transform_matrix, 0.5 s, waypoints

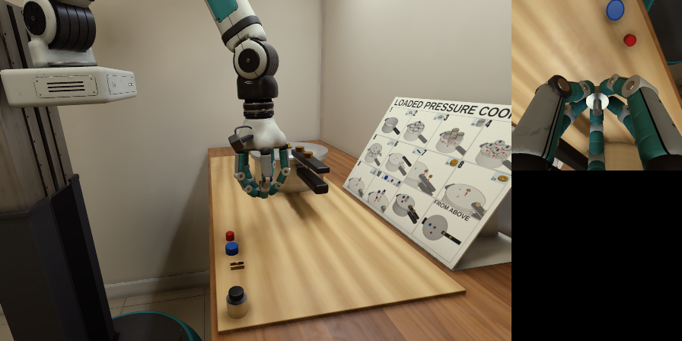R 480 -265 110, 0 -1 -100, -1 100 -1, 22, tips 0 -18 147, 18 -6 146, 11 16 147, -11 15 147, -18 -6 146. Base. Camera 375 -828 328, 16 94 -30, 98 -18 -4
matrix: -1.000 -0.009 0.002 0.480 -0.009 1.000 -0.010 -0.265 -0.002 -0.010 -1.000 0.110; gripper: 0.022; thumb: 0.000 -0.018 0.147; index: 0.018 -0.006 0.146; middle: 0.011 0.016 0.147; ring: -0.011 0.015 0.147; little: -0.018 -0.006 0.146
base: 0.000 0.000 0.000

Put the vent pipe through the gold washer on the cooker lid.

matrix: -0.877 -0.480 0.002 0.534 -0.480 0.877 -0.005 -0.152 0.001 -0.006 -1.000 0.148; gripper: 0.007; thumb: 0.000 -0.008 0.142; index: 0.006 -0.001 0.140; middle: 0.004 0.005 0.140; ring: -0.003 0.003 0.140; little: -0.007 -0.002 0.141
